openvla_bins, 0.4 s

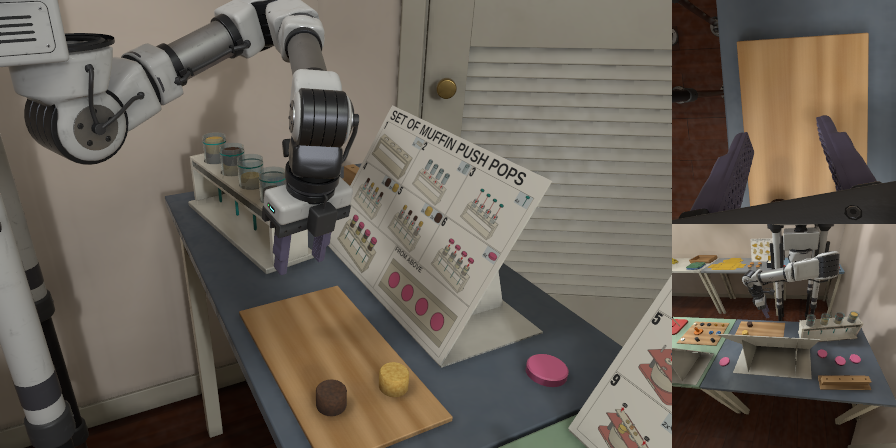R -51 48 802, -15 77 61, 82 -26 52, 53. Base. Camera 550, 0 -89 -45

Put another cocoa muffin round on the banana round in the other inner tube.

150 184 80 126 128 127 122 128 128 128
